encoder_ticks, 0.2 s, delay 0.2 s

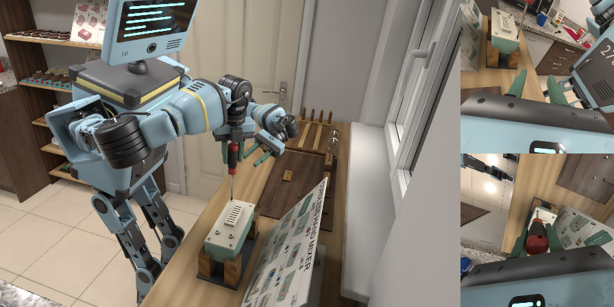R joints 125 36 -90 96 108 -99 -61, 468 -169 293, -1 1 -100, 84 55 0, 33. L joints 84 26 -67 73 -45 81 -65, 476 23 182, -46 -81 -35, -88 40 24, 42. Torso joints 484. Base. Camera 714 -910 760, -28 82 -50, 94 33 2
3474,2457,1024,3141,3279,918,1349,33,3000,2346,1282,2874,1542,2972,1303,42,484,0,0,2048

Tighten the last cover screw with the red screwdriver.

3519,2458,962,3146,3303,967,1957,0,3001,2346,1282,2873,1542,2973,1304,42,483,0,0,2048
